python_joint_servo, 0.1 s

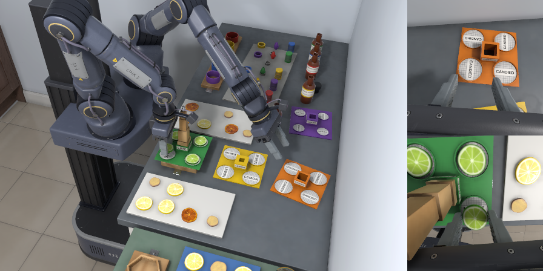R joints -19 7 -16 137 -28 42 23, 286 -216 931, 0 0 -100, 5 -100 0, 41. L joints -46 65 -21 72 -29 24 47, 632 -122 932, 60 -12 -79, -20 -98 0, 54. Torso joints 517. Camera 642 -1069 1876, -19 69 -70, 96 28 2
right.servo_j([-0.338, 0.117, -0.272, 2.386, -0.495, 0.730, 0.403])
right.gripper.move(0.041)
left.servo_j([-0.797, 1.131, -0.373, 1.249, -0.509, 0.421, 0.816])
left.gripper.move(0.054)
torso.move(0.517)

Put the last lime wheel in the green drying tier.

right.servo_j([-0.337, 0.120, -0.271, 2.386, -0.489, 0.724, 0.400])
right.gripper.move(0.038)
left.servo_j([-0.732, 1.248, -0.308, 1.002, -0.485, 0.533, 0.751])
